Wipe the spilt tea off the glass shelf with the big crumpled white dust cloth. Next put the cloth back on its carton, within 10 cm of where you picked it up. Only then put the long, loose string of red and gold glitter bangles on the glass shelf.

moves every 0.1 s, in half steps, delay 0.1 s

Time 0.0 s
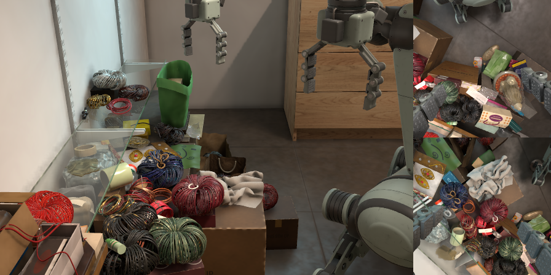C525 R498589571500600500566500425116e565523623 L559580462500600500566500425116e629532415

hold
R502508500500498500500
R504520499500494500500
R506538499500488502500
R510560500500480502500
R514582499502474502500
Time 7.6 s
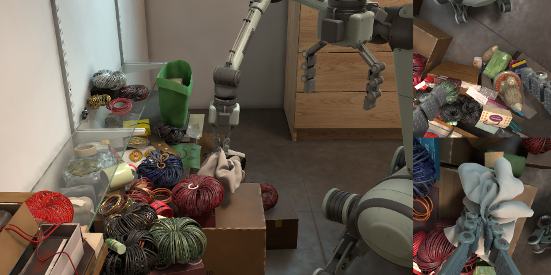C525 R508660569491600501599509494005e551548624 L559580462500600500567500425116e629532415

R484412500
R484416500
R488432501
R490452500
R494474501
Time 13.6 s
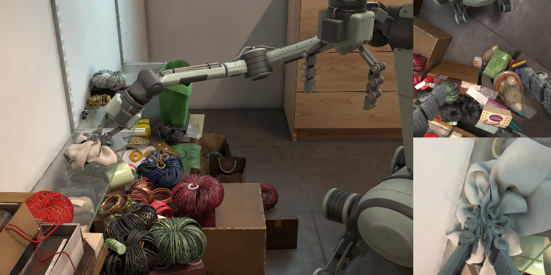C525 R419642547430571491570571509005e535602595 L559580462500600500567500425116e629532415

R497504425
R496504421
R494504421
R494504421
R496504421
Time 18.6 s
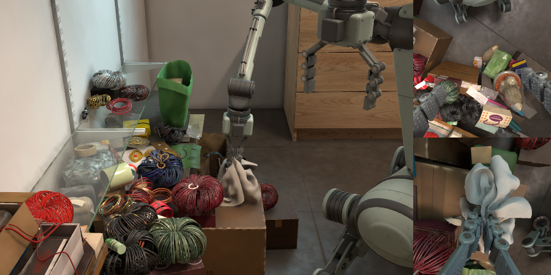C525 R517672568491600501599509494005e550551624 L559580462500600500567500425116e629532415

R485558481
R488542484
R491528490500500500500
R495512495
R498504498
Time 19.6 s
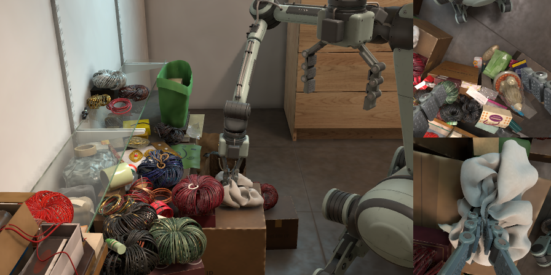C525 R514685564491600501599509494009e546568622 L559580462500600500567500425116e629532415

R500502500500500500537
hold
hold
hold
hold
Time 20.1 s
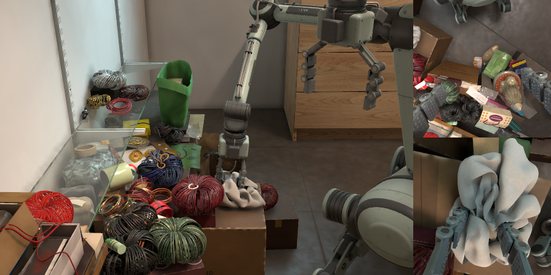C525 R514685565491600501599509494046e546568622 L559580462500600500567500425116e629532415

R500494498500500500506
R500482498
R498464500
R500444500
R498424500500502500533
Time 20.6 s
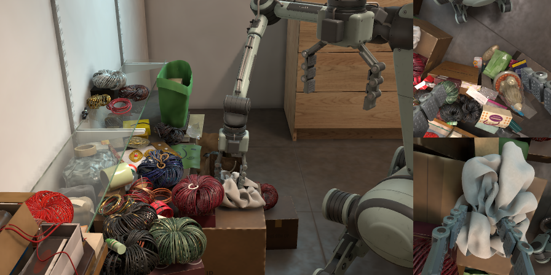C525 R514677564491600501599509494052e547562623 L559580462500600500567500425116e629532415

R490408500498504500500
R478402495495506503500
R468406493491508506500
R453420490488512509500
R435436484484516512500
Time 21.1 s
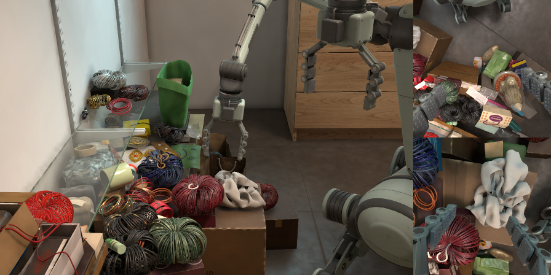C525 R508654563487599497598513488085e552547625 L559580462500600500567500425116e629532415

R421458479482518512500
R411480477482518512500
R406496474481518515500
R404508473481518517500
R408518476485516514500
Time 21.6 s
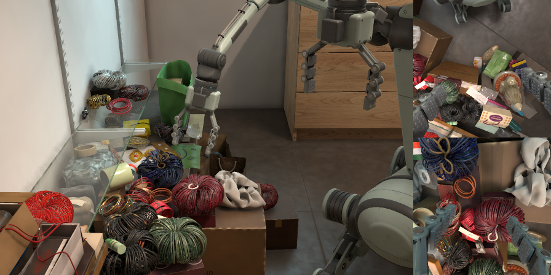C525 R485646557474595483593520469085e552550626 L559580462500600500567500425116e629532415

R420528481486514511500
R433532487490512510500
R449532491494508508500
R464530494497504505500
R477522497499502504500
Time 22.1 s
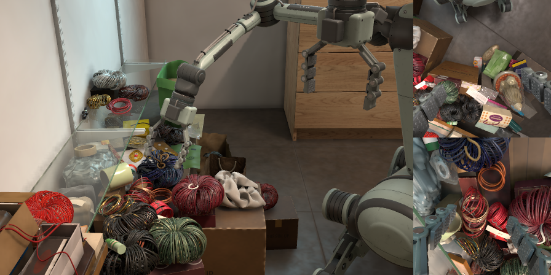C525 R466654552464591477587523457085e545566622 L559580462500600500567500425116e629532415

R487512499
R494506501
hold
hold
R498508498
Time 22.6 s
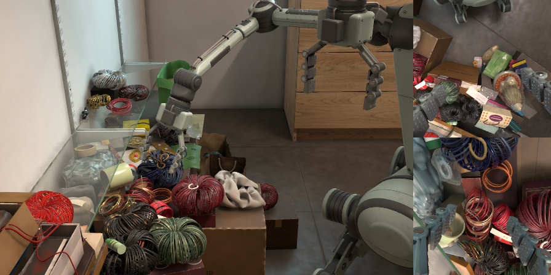C525 R464656552463590477586524456085e544571621 L559580462500600500567500425116e629532415

R491520496
R484536491
R479546490500498500500
R479550488
R481548488
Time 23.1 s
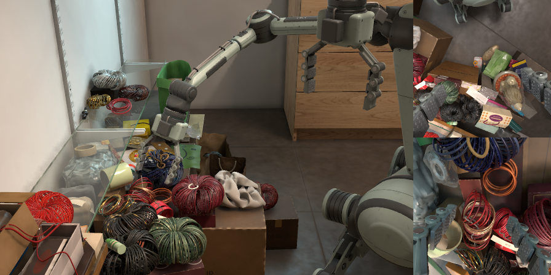C525 R460665550464590477587524457085e542578618 L559580462500600500567500425116e629532415

R483542489
R486532491
R490522494
R493514497
hold
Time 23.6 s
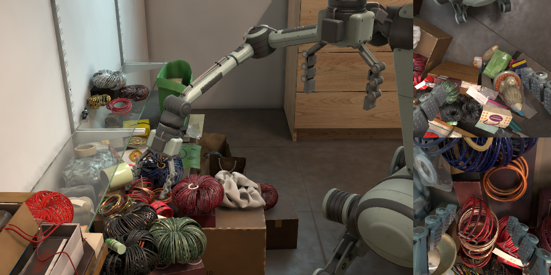C525 R456674548464590477587524457085e540588612 L559580462500600500567500425116e629532415

hold
R500500500500500500460
R500500500500500500460
R500500500500500500460
hold
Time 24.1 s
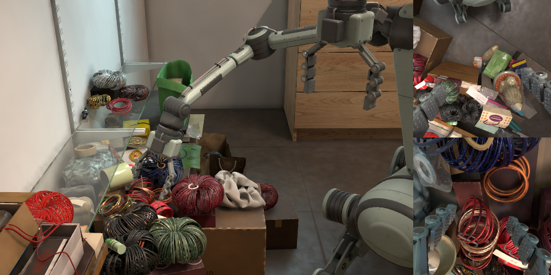C525 R456675548463590477587524457085e540589612 L559580462500600500567500425116e629532415

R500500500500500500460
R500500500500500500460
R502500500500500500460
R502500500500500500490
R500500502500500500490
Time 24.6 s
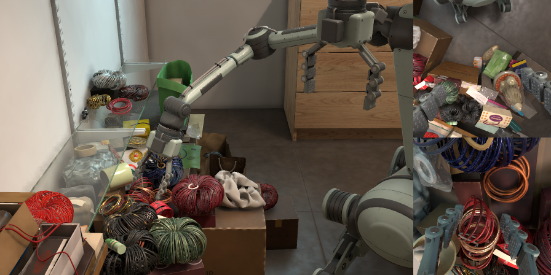C525 R456675548463590477587524457063e540589612 L559580462500600500567500425116e629532415

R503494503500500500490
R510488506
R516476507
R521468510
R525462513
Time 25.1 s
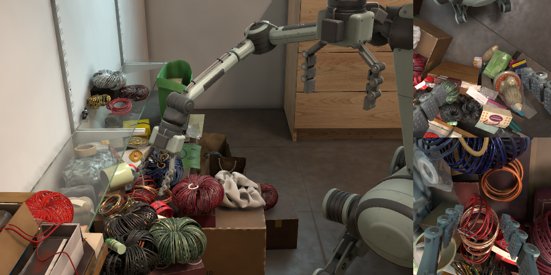C525 R458671549463590477587525457064e541585614 L559580462500600500567500425116e629532415

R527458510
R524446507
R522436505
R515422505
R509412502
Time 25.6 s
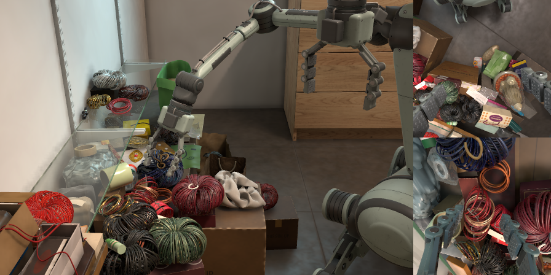C525 R465654552463590477587525457063e545568621 L559580462500600500567500425116e629532415

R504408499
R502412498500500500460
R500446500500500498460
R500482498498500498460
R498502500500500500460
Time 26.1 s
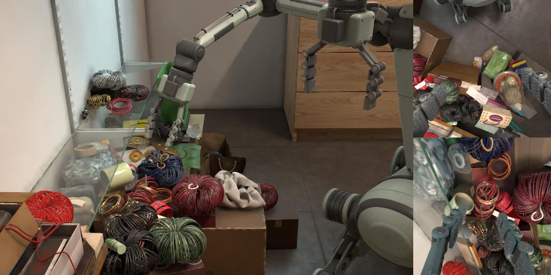C525 R466636552463590476587524457049e548560624 L559580462500600500567500425116e629532415

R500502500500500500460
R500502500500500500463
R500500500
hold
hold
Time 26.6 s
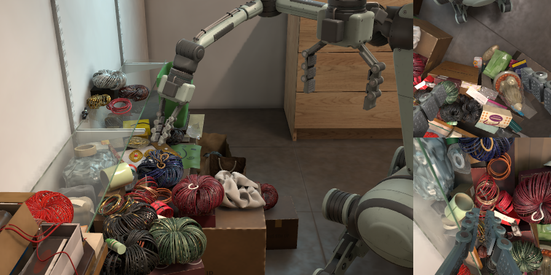C525 R466636552463590477587524457001e548560624 L559580462500600500567500425116e629532415

R498500500500500500540
R498504500500498500540
R496510501498496498540
R495520503495496497540
R493528504495494495540
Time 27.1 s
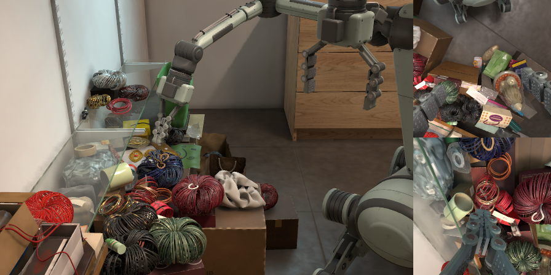C525 R465638552464590475588523458001e547560623 L559580462500600500567500425116e629532415

R490534502494490493540
R486540503492488494540
R487542505492488494540
R487542505492488494540
R487542505492490494540
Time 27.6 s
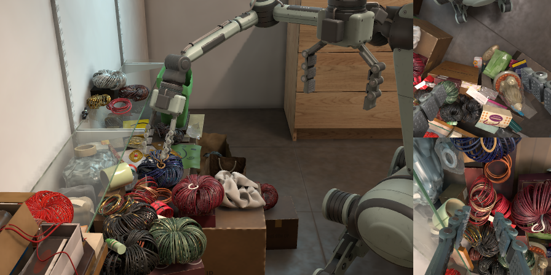C525 R462648553473590466593515466045e545567622 L559580462500600500567500425116e629532415

R489542505492490494540
R488536503495490495529
R490528502495492497500
R492520502498494498500
R495512503500496498500
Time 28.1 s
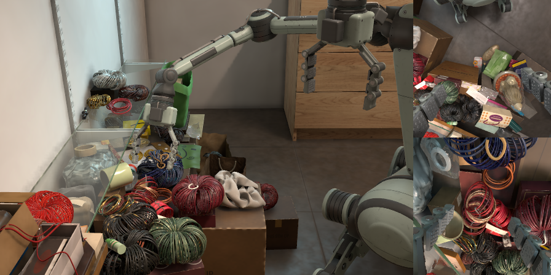C525 R459658554482589458596508474091e542577618 L559580462500600500567500425116e629532415

R498506500
hold
hold
hold
R497510497500500500496
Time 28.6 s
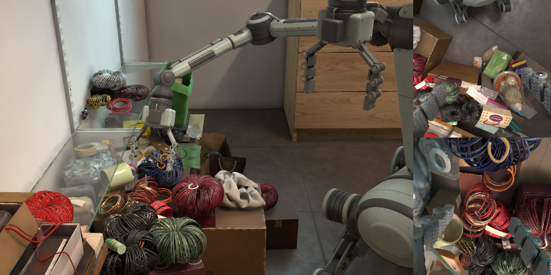C525 R459659554483589458597507475091e542579617 L559580462500600500567500425116e629532415

R496520491
R494536483
R491544479
R491548477
R491544479
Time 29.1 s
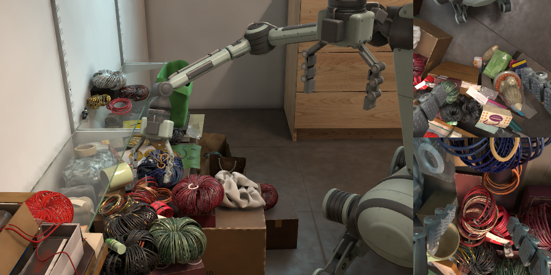C525 R457668550483589458597506476087e540586613 L559580462500600500567500425116e629532415

R494538481
R494532485
R496522491
R497512495
R497506497
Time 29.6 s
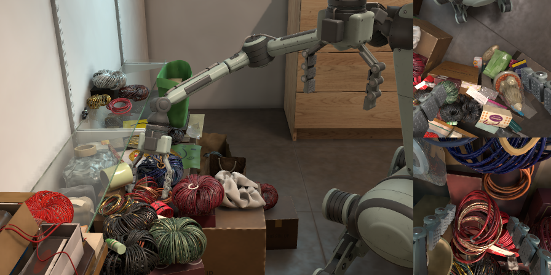C525 R455677546483589458597507475087e538594607 L559580462500600500567500425116e629532415

hold
hold
R500498500500500500460
R500500500500500500460
R500500500500500500460
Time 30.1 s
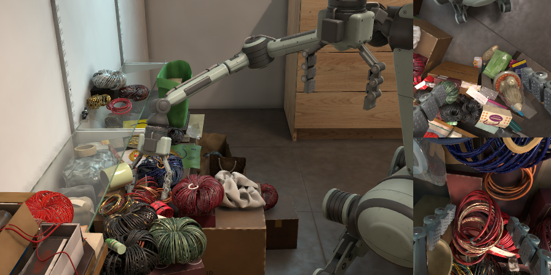C525 R455677546483589458597507475086e538595606 L559580462500600500567500425116e629532415

hold
R502500500500500500460
R502500500500500500490
R500500502500500500490
R503494503500500500490
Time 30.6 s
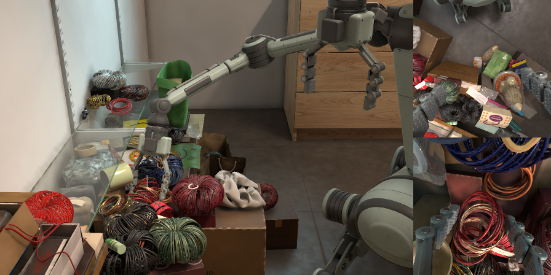C525 R455677545483589458597507475076e538595606 L559580462500600500567500425116e629532415

R507486505
R512474506
R517464511
R522452514
R523444511
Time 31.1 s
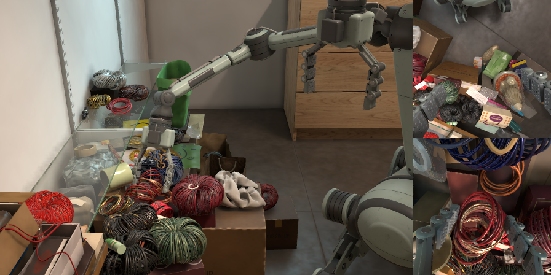C525 R459670548482589458597507475076e540590611 L559580462500600500567500425116e629532415

R523434509
R520426506
R511420504
R504416501
R502416500
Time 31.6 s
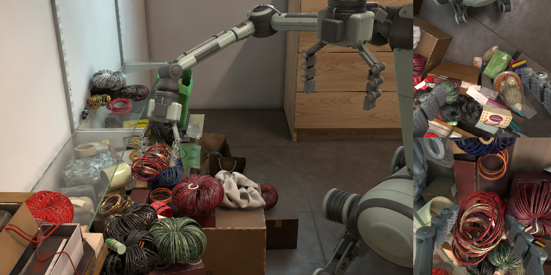C525 R463651550482589458597507475076e543574619 L559580462500600500567500425116e629532415

R500422500
R500440500
R500462500
R500482498
hold
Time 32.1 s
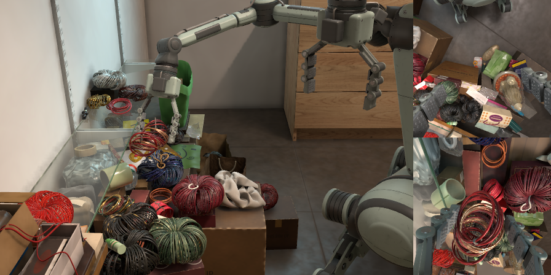C525 R464635550483589458597507475076e545567621 L559580462500600500567500425116e629532415

hold
hold
R488500501498504500500
R473500500498508500500
R452498499498514498500
